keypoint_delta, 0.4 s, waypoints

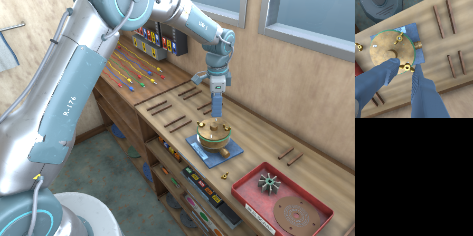R 95 527 685, -1 100 1, 8 -1 100, 31. Base. Camera 676, -5 64 77, 100 8 0

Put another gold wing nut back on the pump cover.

R503508500501499504500500493 B500500500
